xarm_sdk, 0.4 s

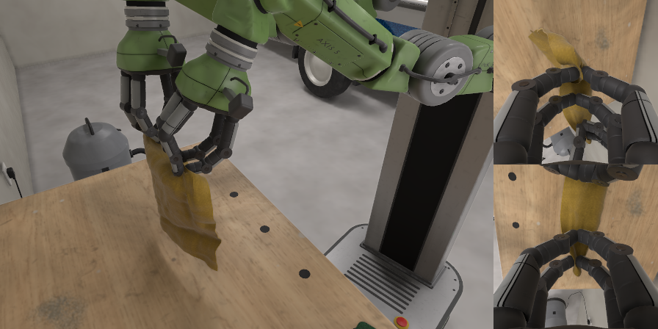R 708 -203 1092, 17 10 -98, 98 -8 16, 0, tips 18 -2 147, 18 6 148, -18 6 147, -18 -8 147. L 729 -103 1088, 44 -19 -88, 81 -36 47, 0, tips 18 11 145, 18 -3 141, -18 -4 142, -18 5 142. Camera 943 247 1364, -56 -59 -58, -71 70 -3
right.set_servo_cartesian([707.7, -202.6, 1092.3, 170.9, -6.6, 86.3])
right.set_gripper_position(0)
right.move_thumb(18.4, -2.3, 147.1)
right.move_index(18.4, 6.5, 148.5)
right.move_middle(-18.4, 6.2, 147.1)
right.move_ring(-18.4, -7.7, 147.2)
left.set_servo_cartesian([729.2, -103.3, 1088.3, 151.7, -0.4, 66.3])
left.set_gripper_position(0)
left.move_thumb(18.3, 11.4, 144.5)
left.move_index(18.4, -3.4, 140.7)
left.move_middle(-18.4, -4.4, 141.7)
left.move_ring(-18.4, 5.1, 141.6)

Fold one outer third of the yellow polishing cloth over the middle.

right.move_thumb(18.4, 29.4, 124.7)
right.move_index(18.4, -40.4, 111.6)
right.move_middle(-18.4, -36.3, 113.5)
right.move_ring(-18.4, 35.7, 113.7)
left.set_servo_cartesian([729.1, -103.3, 1088.3, 151.7, -0.4, 66.3])
left.move_thumb(18.1, -14.1, 129.5)
left.move_index(18.4, 24.6, 122.3)
left.move_middle(-18.4, 24.5, 122.4)
left.move_ring(-18.4, -23.9, 122.3)
